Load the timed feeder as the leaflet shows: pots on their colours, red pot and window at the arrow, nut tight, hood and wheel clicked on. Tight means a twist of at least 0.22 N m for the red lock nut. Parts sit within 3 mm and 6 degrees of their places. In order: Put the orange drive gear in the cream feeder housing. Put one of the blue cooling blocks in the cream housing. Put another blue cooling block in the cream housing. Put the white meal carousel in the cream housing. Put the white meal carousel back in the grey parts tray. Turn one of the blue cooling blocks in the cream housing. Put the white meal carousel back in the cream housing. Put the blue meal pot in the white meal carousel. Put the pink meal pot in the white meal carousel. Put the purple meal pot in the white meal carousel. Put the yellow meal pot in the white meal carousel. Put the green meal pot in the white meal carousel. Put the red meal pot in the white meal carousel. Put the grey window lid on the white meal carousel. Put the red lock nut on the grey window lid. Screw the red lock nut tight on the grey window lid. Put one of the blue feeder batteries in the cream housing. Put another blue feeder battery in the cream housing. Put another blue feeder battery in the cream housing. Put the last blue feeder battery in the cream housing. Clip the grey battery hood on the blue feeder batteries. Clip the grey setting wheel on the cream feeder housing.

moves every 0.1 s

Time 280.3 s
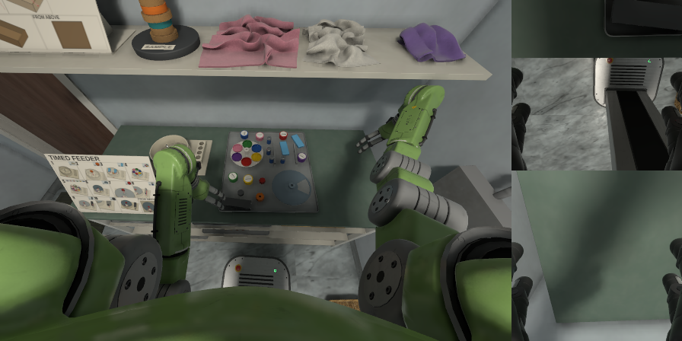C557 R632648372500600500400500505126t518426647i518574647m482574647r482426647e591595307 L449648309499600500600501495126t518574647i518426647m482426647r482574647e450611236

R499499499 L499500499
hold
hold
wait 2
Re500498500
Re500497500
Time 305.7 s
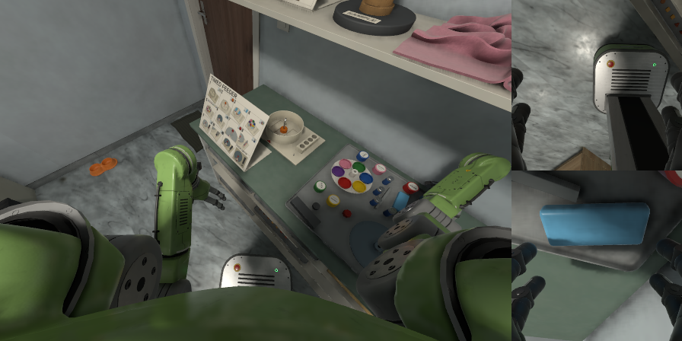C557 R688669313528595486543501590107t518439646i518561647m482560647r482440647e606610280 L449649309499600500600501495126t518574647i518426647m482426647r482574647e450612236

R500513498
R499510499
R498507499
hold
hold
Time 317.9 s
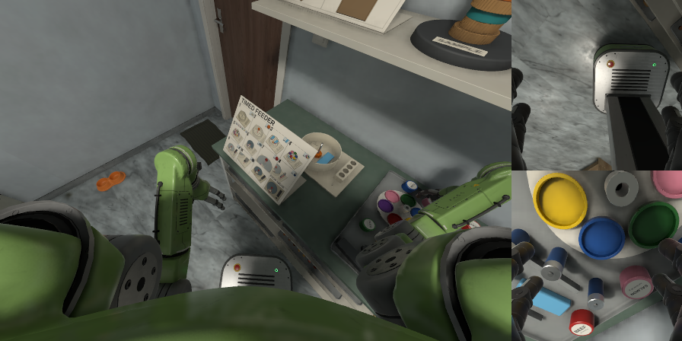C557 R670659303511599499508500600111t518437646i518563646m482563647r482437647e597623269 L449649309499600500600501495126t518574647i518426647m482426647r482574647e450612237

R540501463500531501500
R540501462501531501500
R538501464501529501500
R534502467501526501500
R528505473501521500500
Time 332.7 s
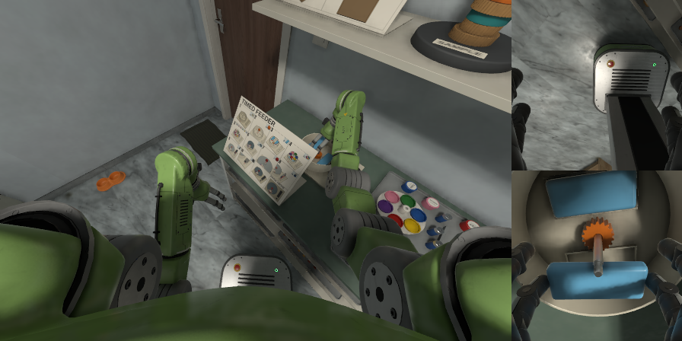C557 R580657384495600508418501443110t518437647i518563647m482556649r482445649e564610306 L450650308500600500600500495126t518574647i518426647m482426647r482574647e450613236

R540491462498519499500m500485500r500515500
R543496459497520499500m500486500r500513500
R542498460498520500500m500504499r500495499
R541501461498521500500m500517498r500483498
R540502461497522500500m500518498r500482498
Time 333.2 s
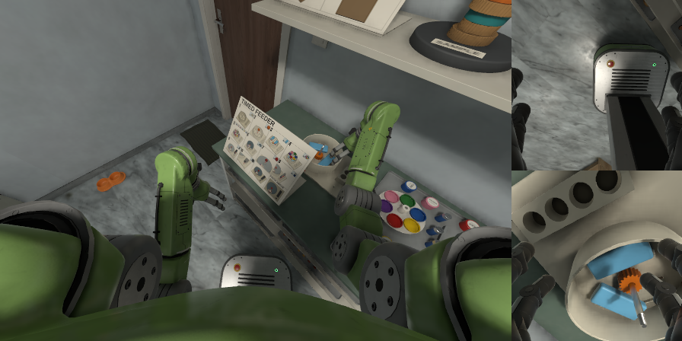C557 R601656365498600507403500476110t518437647i518563647m482554648r482446648e571617295 L449650309499600500600501495126t518574647i518426647m482426647r482574647e450613236

R540502461497522500500r500488498
R541502462498522499500
R540503461498522499500
R540502461498522500500m500501500
R540502461498522500500m500501500
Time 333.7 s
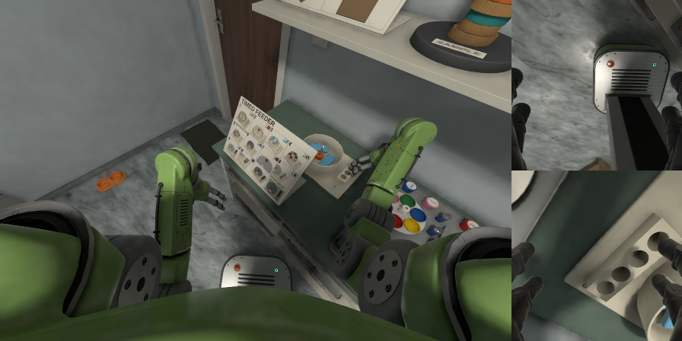C557 R622657345500600505401500515110t518437647i518563647m482562647r482438646e578621285 L449650309499600500600501495126t518574647i518426647m482426647r482574647e450613236

R540502462498522500500
R539503462498523500500
R539502462498523500500
R539501462498522500500
R538501463498521501500
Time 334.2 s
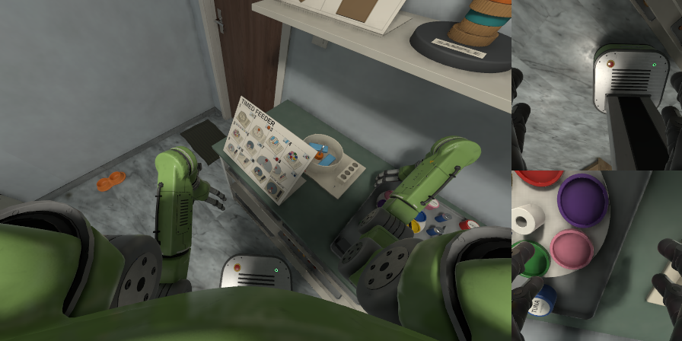C557 R642659326501600501415500552110t518437647i518563647m482563647r482438646e586621277 L449650309499600500600501495126t518574647i518426647m482426647r482574647e450613236

R535501466499520501500
R530502470499518500500
R523504476499514499500
R516505483499509499500
R509503490500505500500
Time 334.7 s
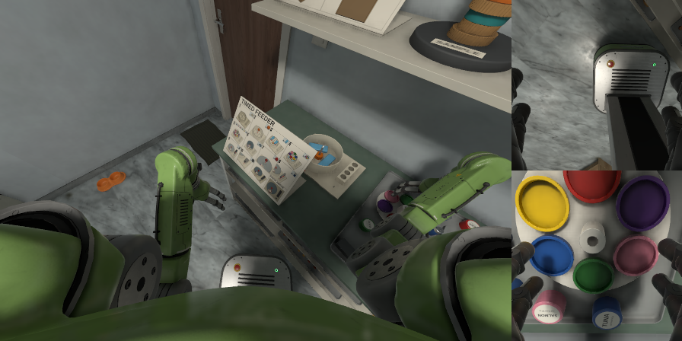C557 R655661314500600500431500572110t518437647i518563647m482563647r482438646e594620273 L449650309499600500600501495126t518574647i518426647m482426647r482574647e450613237

hold
hold
hold
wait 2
R498499500
hold
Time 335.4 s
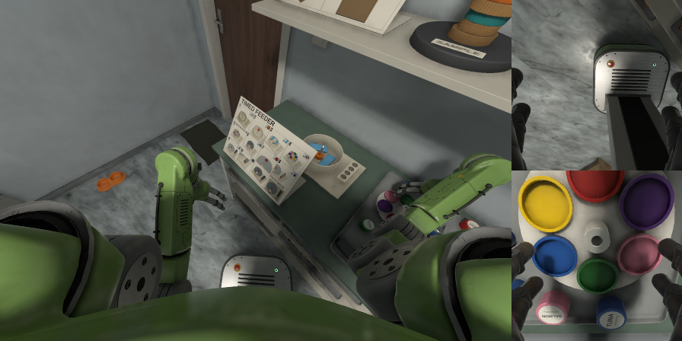C557 R656661314500600500431500573110t518437647i518563647m482563647r482438646e594620273 L449650309499600500600501495126t518574647i518426647m482426647r482574647e450613237

hold
hold
R499504499t500506500i500494500m500495500r500506500
R499510499500500499500t500512500i500489500m500489500r500512500
R499514499500501499500t500511500i500488500m500488500r500513500
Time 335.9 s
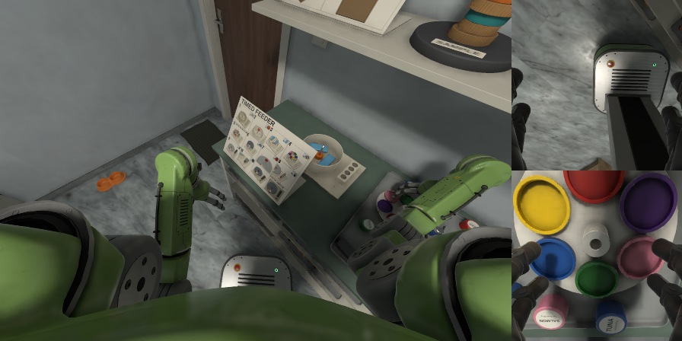C557 R656664314500600500431500573094t518445647i518555647m482555647r482446646e594621273 L449650309499600500600501495126t518574647i518426647m482426647r482574647e450613237

R499513499t500507500i500488500m500488500r500513500
R499509499t500504500i500488500m500488500r500513500
R499506499t500504500i500488500m500488500r500513500
Rt500506500i500488500m500488500r500512500
Rt500508500i500488500m500488500r500512500
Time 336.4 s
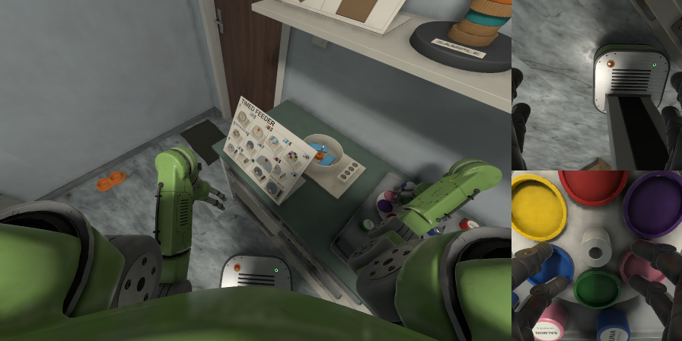C557 R656668314500600500432500573067t518454647i518537647m482537647r482465646e593623272 L449650309499600500600501495126t518574647i518426647m482426647r482574647e450613236

R499499499500500500500t500509500i500490500m500489500r500505500
R499499499t500510500i500495500m500495500r500505500
Rt500512500i500497500m500496500
Rt500503499i500494499m500494499r500506499
Rt500510497i500482495m500482495r500518495
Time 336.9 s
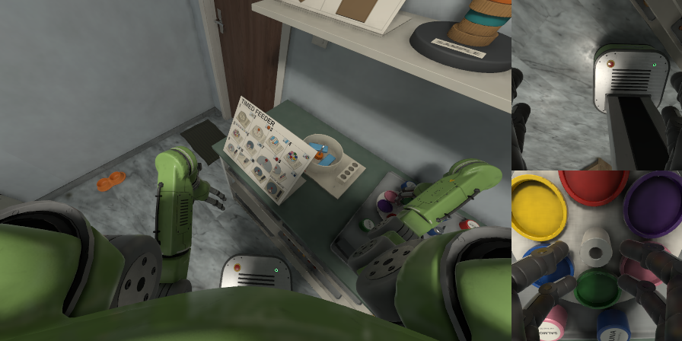C557 R656668314500600500432500573043t518467646i518526646m482526646r482473646e593623272 L449650309499600500600501495126t518574647i518426647m482426647r482574647e450613236

Rt500504500i500499500m500499500r500501500
R499499499t500509501i500499502m500499502r500501502
R499500499t500509501i500505502m500497502r500503502
Rt500512501m500489501r500510501
Rt500507500i500498500m500491500
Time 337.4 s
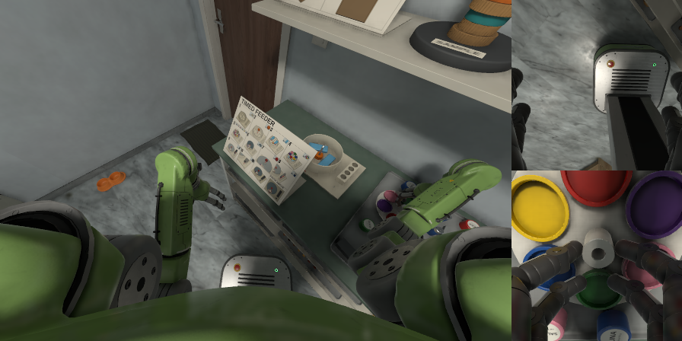C557 R656669314500600500432500573026t518482647i518524647m482516647r482484647e593623272 L449650309499600500600501495126t518574647i518426647m482426647r482574647e450613237

Rt500507497i500484496m500489495r500510496
Rt500515491i500469487m500478486r500522487
Rt500520489i500465483m500475484r500525484
R498493501i500470486m500483491r500517490
R495486503t500517493i500477491m500489496r500511495
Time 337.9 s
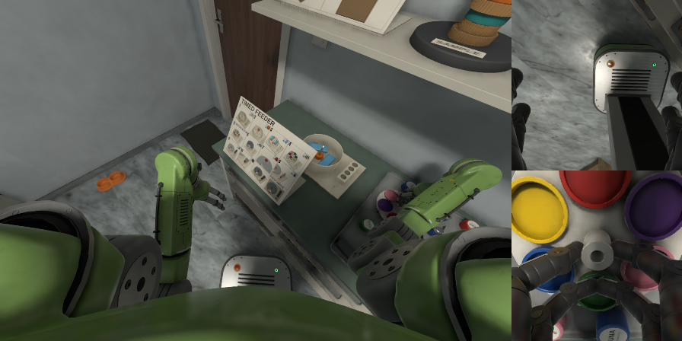C557 R655667314500600500432500573020t518483645i518519646m482505641r482494641e593623272 L449650309499600500600501495126t518574647i518426647m482426647r482574647e450613236

R488482511t500516494i500478492m500491497r500509497
R478482520m500490496r500510496
R469483529500499500500t500519492i500472488m500485493r500516493
R463483535t500522490i500467484m500481489r500520489
R460484539t500525487i500463480m500477486r500524485
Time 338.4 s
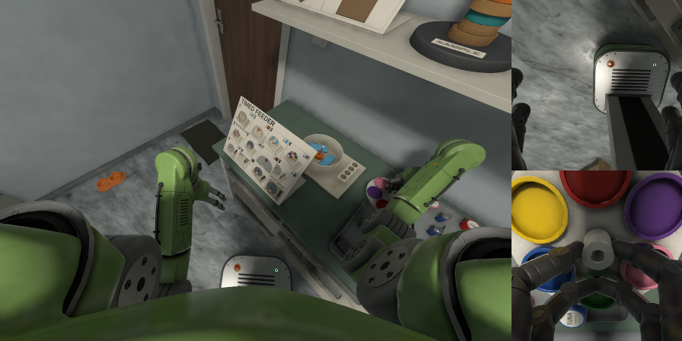C557 R642659327501600500431501573020t518483646i518519646m482505642r482494642e588621277 L449650309499600500600501495126t518574647i518426647m482426647r482574647e450613236

R460483540500499501500t500528485i500459477m500474482r500527482
R460484539t500531483i500456473m500470479r500530479
R460483539t500531482i500456472m500470478r500531478
R459484539500499500500
R459483540m500471479
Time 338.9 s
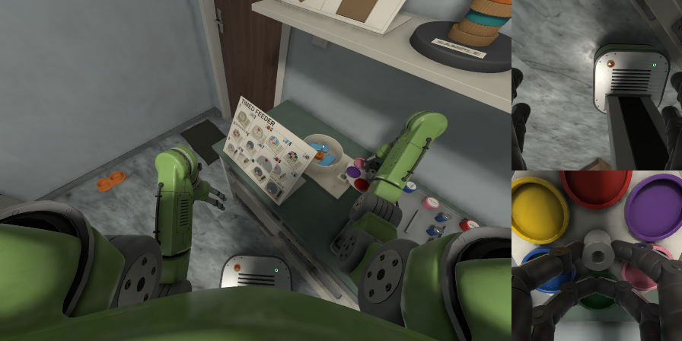C557 R621651348501600499430501572019t519484645i518519646m482504642r482494642e581617288 L449650309499600500600501495126t518574647i518426647m482426647r482574647e450613236

R459483539
R460483539
R460484539
R459484539501501501500
R459487539
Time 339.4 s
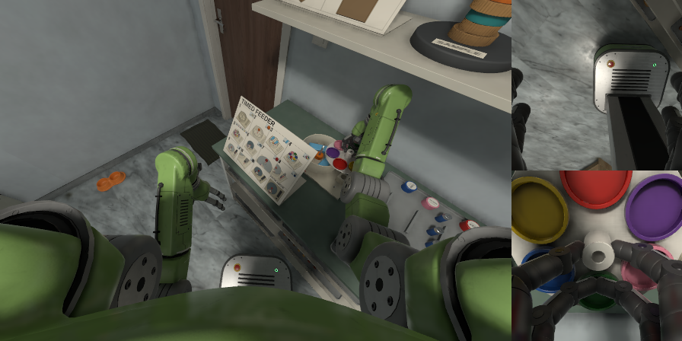C557 R601644369500600499431501572019t519484645i518519646m482504642r482494642e574609301 L449650309499600500600501495126t518574647i518426647m482426647r482574647e450613236

R459491540501501500500
R462495538501502500500
R465497534
R471501526501502500500
R478504519
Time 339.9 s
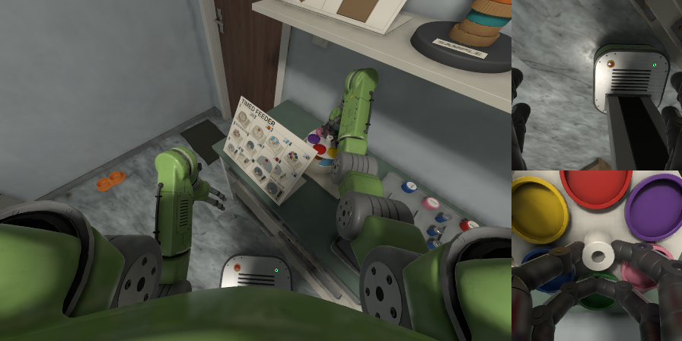C557 R583643386501600499433501574019t519484645i518519646m482504642r482494642e566601313 L449650308499600500600501495126t518574647i518426647m482426647r482574647e450613236

R488504510
R496501504
hold
R500499498501500501500
hold
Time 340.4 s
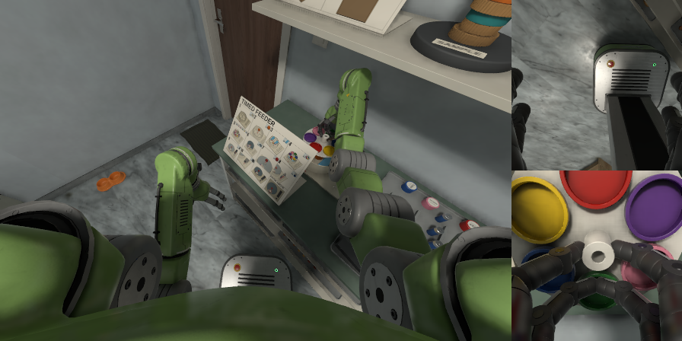C557 R581644388500600500433500574019t519484645i518519646m482504642r482494642e565600315 L449650308499600500600501495126t518574647i518426647m482426647r482574647e450613236

hold
R501499495
R503501490501500500500t500530483i500455471
R503502489502499500500
R502503492502499500500
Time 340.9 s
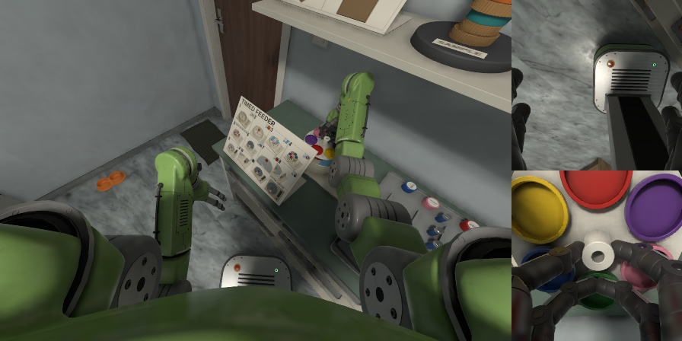C557 R582645385500600502432498574019t519484645i518519646m482504642r482494642e565604312 L449650308499600500600501495126t518574647i518426647m482426647r482574647e450613236

R501504495
R500506497
R499505499
hold
R499499499
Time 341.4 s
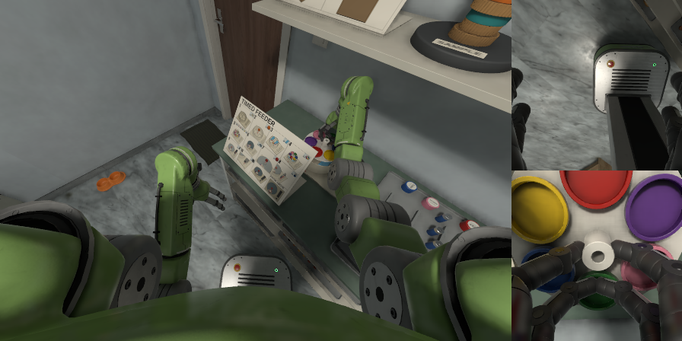C557 R582648385500600502432498574019t519484645i518519646m482504642r482494642e565606311 L449650309499600500600501495126t518574647i518426647m482426647r482574647e450613236

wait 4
R500498498
hold
hold
hold
R500501499
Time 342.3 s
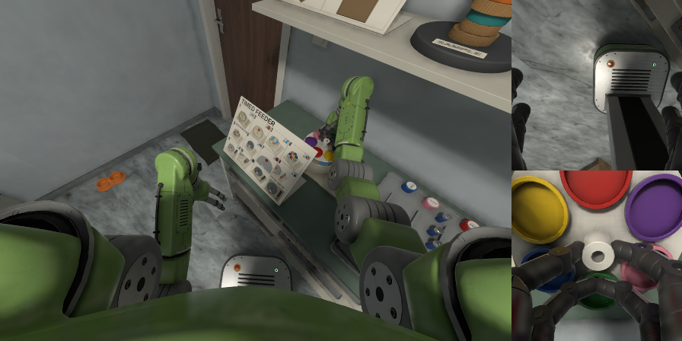C557 R582648385500600502432498574019t519484645i518519646m482504642r482494642e565606311 L449650309499600500600501495126t518574647i518426647m482426647r482574647e450613236

R500505499
R500507499
R500507498
R499504498t500529484i501455470
hold
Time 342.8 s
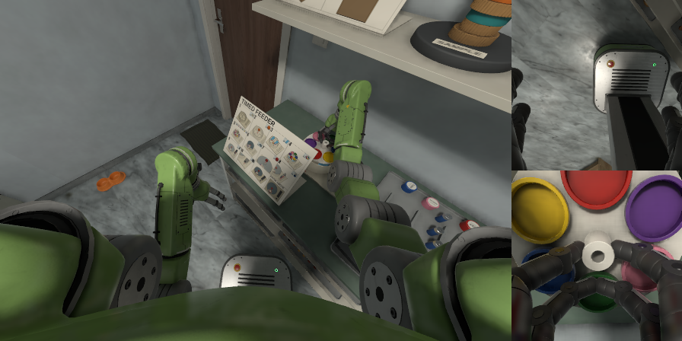C557 R582651385500600502432498574019t519484645i518519646m482504642r482494642e565607310 L449650309499600500600501495126t518574647i518426647m482426647r482574647e450613236

hold
hold
R500505499
R500512499
R499519498
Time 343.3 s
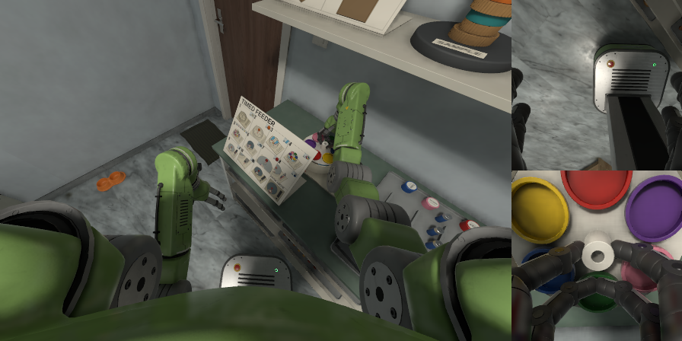C557 R582654385500600502432498574019t519484645i518519646m482504642r482494642e565608310 L449650309499600500600501495126t518574647i518426647m482426647r482574647e450613236

R500521498
R500521498
R499517498
R499512498
R499508498
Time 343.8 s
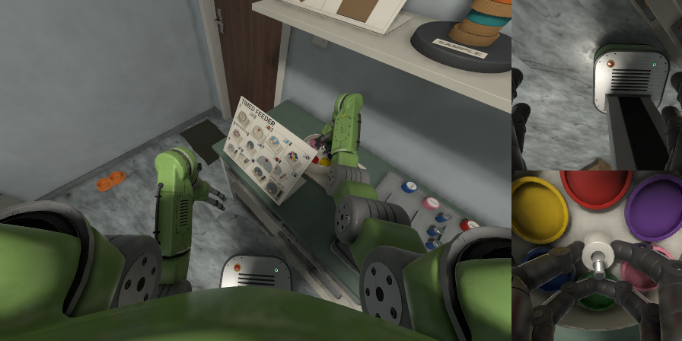C557 R582663385500600502432498574019t519484645i518519646m482504642r482494642e565610309 L449650308499600500600501495126t518574647i518426647m482426647r482574647e450613236

hold
hold
hold
R500500498t500516494i501474489m500484491r500517491
Rt500499500i500499500m500499500r500501500
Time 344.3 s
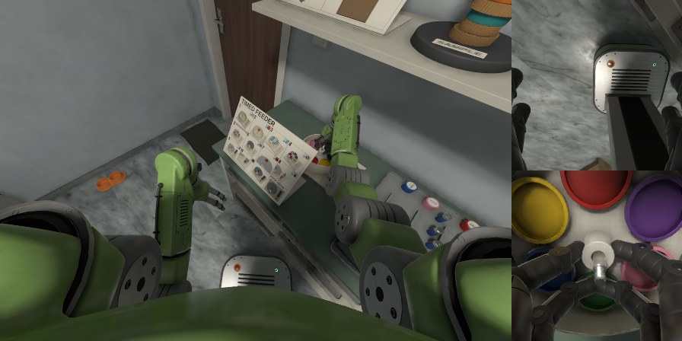C557 R582665385500600503432498574020t519483646i518519646m482504642r482494643e565611309 L449650308499600500600501495126t518574647i518426647m482426647r482574647e450613236

Ri500501500m500501500r500499500
Rt500499500i500501500m500501500r500499500
Rt500499499i500501499m500501499r500499499
Rt500497500i500501500m500502500r500498500
Rt500491500i500508500m500515502r500486502
Rt500486501i500515500m500522504r500479503
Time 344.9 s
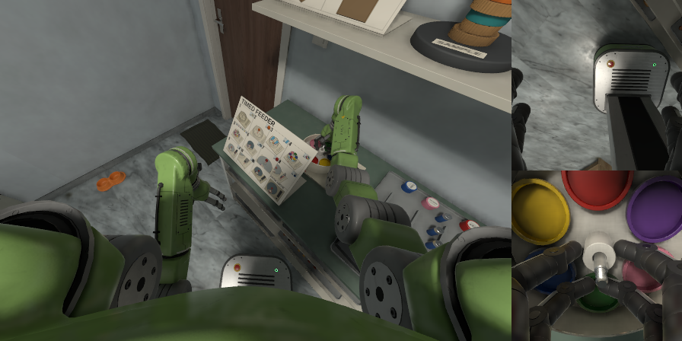C557 R583665385500600502432498574030t519478646i518524646m482510643r482488644e565611309 L449650309499600500600501495126t518574647i518426647m482426647r482574647e450613236

Rt500482501i500518500m500526503r500475503
Ri500512500m500520502r500480502
Ri500505500m500513501
hold
hold
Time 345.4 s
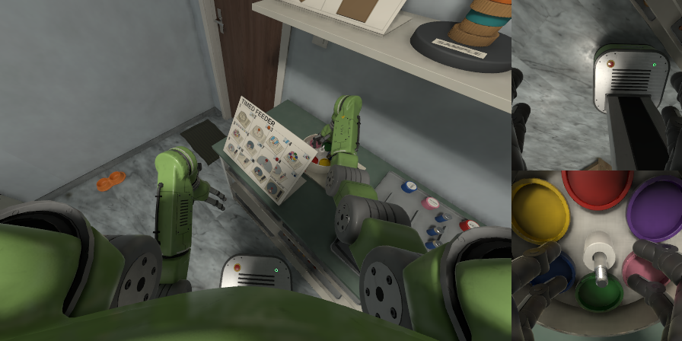C557 R583665385500600502432498574064t519460647i518540647m482539647r482461647e565611309 L449650309499600500600501495126t518574647i518426647m482426647r482574647e450613236

hold
Rr500499500
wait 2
R499499500t500506500i500494500m500494500r500506500
R500499501t500511500i500489500m500489500r500512500
R500499502t500512500i500488500m500488500r500512500
R500499501t500512500i500488500m500488500r500512500
